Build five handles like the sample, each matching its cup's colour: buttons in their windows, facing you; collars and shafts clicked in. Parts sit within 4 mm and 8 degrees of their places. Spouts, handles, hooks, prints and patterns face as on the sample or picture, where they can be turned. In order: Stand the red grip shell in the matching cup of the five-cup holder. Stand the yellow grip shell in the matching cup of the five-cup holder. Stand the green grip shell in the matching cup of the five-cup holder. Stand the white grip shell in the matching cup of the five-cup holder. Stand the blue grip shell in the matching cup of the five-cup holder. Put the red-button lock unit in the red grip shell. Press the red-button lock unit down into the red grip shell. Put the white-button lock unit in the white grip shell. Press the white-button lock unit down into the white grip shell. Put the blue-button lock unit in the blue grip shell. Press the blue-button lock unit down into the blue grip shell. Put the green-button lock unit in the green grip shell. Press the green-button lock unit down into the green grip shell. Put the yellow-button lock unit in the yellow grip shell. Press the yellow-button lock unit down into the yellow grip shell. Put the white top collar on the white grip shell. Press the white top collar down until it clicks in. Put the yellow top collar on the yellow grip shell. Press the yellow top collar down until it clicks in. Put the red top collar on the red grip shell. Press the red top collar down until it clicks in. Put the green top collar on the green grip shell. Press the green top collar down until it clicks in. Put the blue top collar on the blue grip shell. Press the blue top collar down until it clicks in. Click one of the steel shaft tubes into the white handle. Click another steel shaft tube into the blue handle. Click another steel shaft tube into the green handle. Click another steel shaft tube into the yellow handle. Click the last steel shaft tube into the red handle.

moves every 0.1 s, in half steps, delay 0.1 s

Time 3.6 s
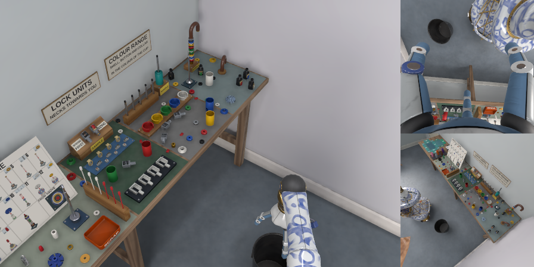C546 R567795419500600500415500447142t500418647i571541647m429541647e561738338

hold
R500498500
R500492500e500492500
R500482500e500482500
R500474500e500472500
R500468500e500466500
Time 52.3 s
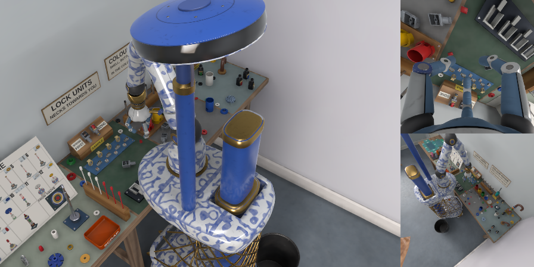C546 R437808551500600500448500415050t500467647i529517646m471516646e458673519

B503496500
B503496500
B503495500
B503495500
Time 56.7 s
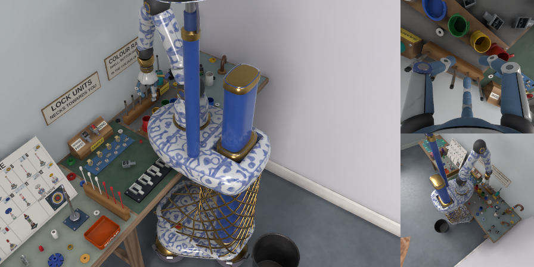C546 R443808613500600500448500415050t500467647i529517646m471516646e464673582

B495461501
B495456501
B495452501
B494450501
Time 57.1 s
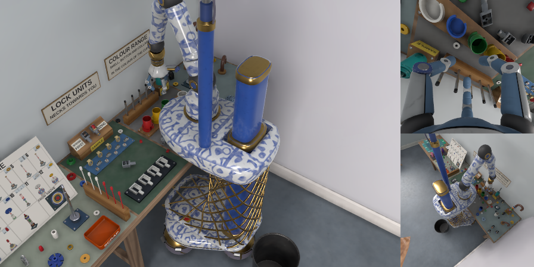C546 R454808625500600500448500415050t500467647i529517646m471516646e473673591

B494451501
B494453501
B495457501
B495463501
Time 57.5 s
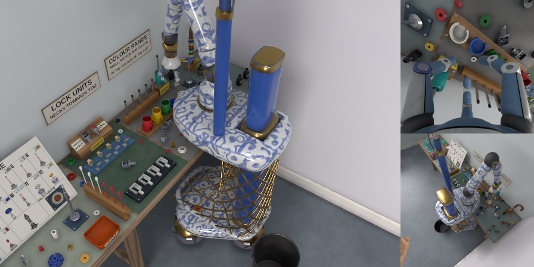C546 R468808641500600500448500415050t500467647i529517646m471516646e487673607

B496471501
B497479500
B499488500
B499495501
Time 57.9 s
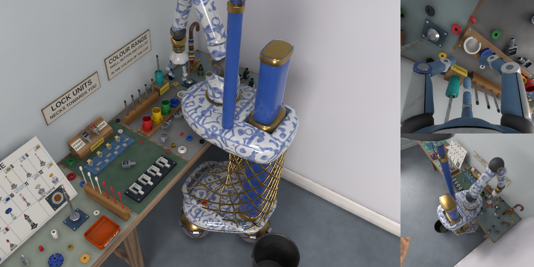C546 R476808649500600500448500414050t500467647i529517646m471516646e496673617

B494496505
B486492510
B478486515
B472480520
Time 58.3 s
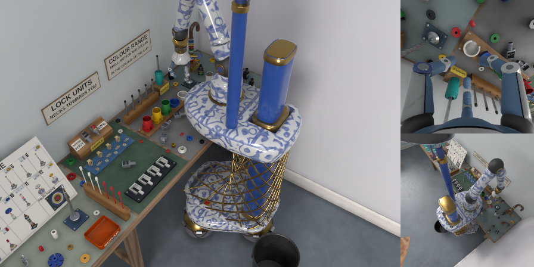C546 R480808647500600500451500413050t500467647i529517646m471516646e502673616

B467476524
B462474528
B459472530
B457470531
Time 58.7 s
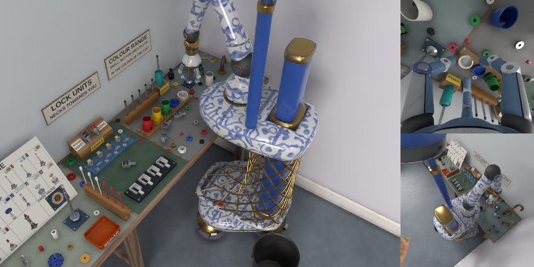C546 R493808643500600500457500410050t500467647i529517646m471516646e514673614

B457470531
B458471531
B461473529
B464475526
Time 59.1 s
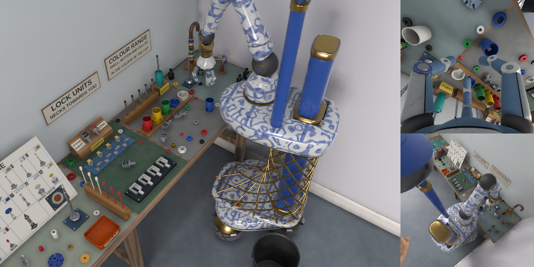C546 R512808638500600500466500406050t500467647i529517646m471516646e538673612

B469479522
B475483518
B482488513
B490493508
